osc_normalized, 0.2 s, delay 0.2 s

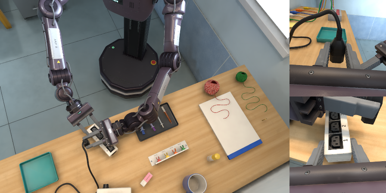R 735 105 34, 37 78 -51, 90 -43 0, 50. L 802 117 95, 70 -70 -12, -71 -71 0, 29. Camera 896 320 995, -39 -6 -92, -35 93 9

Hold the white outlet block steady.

[0.074, -0.041, 0.002, 0.001, 0.010, -0.175, 0.27, 0.000, 0.000, 0.000, 0.000, 0.000, 0.000, 0.63]
